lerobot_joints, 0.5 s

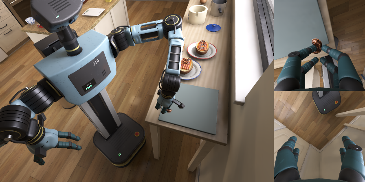R joints 123 90 -88 139 118 -112 -7, 276 -300 268, 0 0 -100, 48 88 0, 112, tips 19 -66 131, 19 66 131, -19 66 131, -19 -66 131. L joints 103 45 -111 110 -78 79 -28, 410 158 92, -14 0 -99, 0 -100 0, 10, tips 19 13 131, 19 -14 131, -19 -10 130, -19 9 130. Torso joints 716. Base. Camera 647 -202 788, -48 40 -78, 75 65 -12
{"right_j1.pos": 123.3, "right_j2.pos": 89.9, "right_j3.pos": -87.9, "right_j4.pos": 139.1, "right_j5.pos": 118.2, "right_j6.pos": -112.3, "right_j7.pos": -6.5, "right_grip.pos": 100, "right_thumb_x.pos": 18.6, "right_thumb_y.pos": -65.9, "right_thumb_z.pos": 131.1, "right_index_x.pos": 18.6, "right_index_y.pos": 65.7, "right_index_z.pos": 131.2, "right_middle_x.pos": -18.6, "right_middle_y.pos": 65.7, "right_middle_z.pos": 131.2, "right_ring_x.pos": -18.6, "right_ring_y.pos": -65.7, "right_ring_z.pos": 131.2, "left_j1.pos": 103.1, "left_j2.pos": 44.7, "left_j3.pos": -111.1, "left_j4.pos": 110.3, "left_j5.pos": -78.0, "left_j6.pos": 79.4, "left_j7.pos": -28.1, "left_grip.pos": 9, "left_thumb_x.pos": 18.7, "left_thumb_y.pos": 12.9, "left_thumb_z.pos": 130.6, "left_index_x.pos": 18.6, "left_index_y.pos": -13.8, "left_index_z.pos": 130.8, "left_middle_x.pos": -18.6, "left_middle_y.pos": -9.6, "left_middle_z.pos": 129.7, "left_ring_x.pos": -18.6, "left_ring_y.pos": 8.9, "left_ring_z.pos": 129.8, "t1.pos": 716.4, "forward.pos": 0.0, "left.pos": 0.0, "turn_left.pos": 0.0}

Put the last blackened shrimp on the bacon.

{"right_j1.pos": 123.3, "right_j2.pos": 89.8, "right_j3.pos": -87.9, "right_j4.pos": 139.1, "right_j5.pos": 118.2, "right_j6.pos": -112.3, "right_j7.pos": -6.5, "right_grip.pos": 100, "right_thumb_x.pos": 18.6, "right_thumb_y.pos": -65.8, "right_thumb_z.pos": 131.2, "right_index_x.pos": 18.6, "right_index_y.pos": 65.7, "right_index_z.pos": 131.2, "right_middle_x.pos": -18.6, "right_middle_y.pos": 65.7, "right_middle_z.pos": 131.2, "right_ring_x.pos": -18.6, "right_ring_y.pos": -65.7, "right_ring_z.pos": 131.2, "left_j1.pos": 106.9, "left_j2.pos": 59.6, "left_j3.pos": -111.4, "left_j4.pos": 117.1, "left_j5.pos": -78.7, "left_j6.pos": 84.1, "left_j7.pos": -31.6, "left_grip.pos": 0, "left_thumb_x.pos": 18.7, "left_thumb_y.pos": 11.1, "left_thumb_z.pos": 130.0, "left_index_x.pos": 18.6, "left_index_y.pos": -10.5, "left_index_z.pos": 129.7, "left_middle_x.pos": -18.6, "left_middle_y.pos": -9.4, "left_middle_z.pos": 129.8, "left_ring_x.pos": -18.6, "left_ring_y.pos": 9.6, "left_ring_z.pos": 129.9, "t1.pos": 716.4, "forward.pos": -0.1, "left.pos": -0.1, "turn_left.pos": 0.0}
